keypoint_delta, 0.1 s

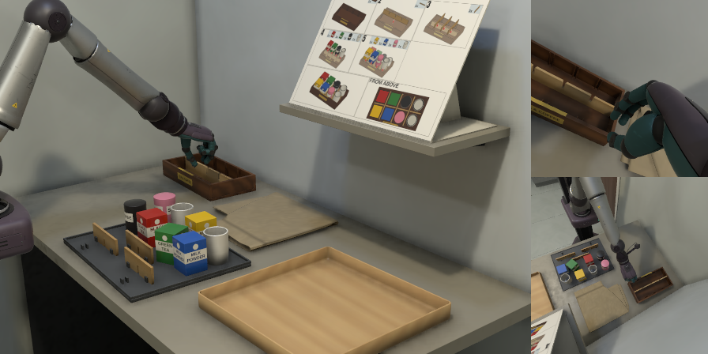R -189 600 1960, 5 97 23, 84 -17 52, 17, tips 15 31 124, 23 63 125, 6 63 125, -10 40 66, -21 39 60. Base. Camera 717, -1 32 95, 100 2 0

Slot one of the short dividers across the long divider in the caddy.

R481499434511503487518500491t500500500i500500500m500501500r500500500l500500500 B500500500
